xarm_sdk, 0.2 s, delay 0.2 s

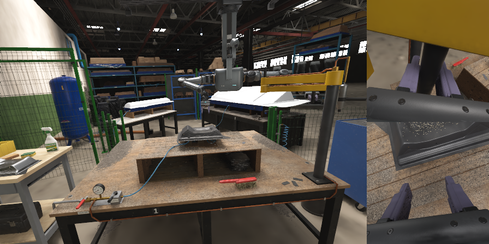R 442 -257 1212, 60 6 -80, 10 -99 1, 60. L 510 668 1319, 91 -32 -24, -33 -94 0, 30. Base. Camera 2037 -119 1507, -94 -23 -24, -22 97 -6
right.set_servo_cartesian([442.0, -257.3, 1212.2, 179.5, -36.8, 6.1])
right.set_gripper_position(543)
left.set_servo_cartesian([509.7, 668.1, 1318.8, -179.0, -75.9, -20.6])
left.set_gripper_position(275)
base.move(0.0, 0.0, 0.0)

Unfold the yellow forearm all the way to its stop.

left.set_servo_cartesian([497.4, 674.0, 1318.8, -179.1, -75.9, -18.4])
left.set_gripper_position(4)
base.move(0.1, -0.2, 0.0)
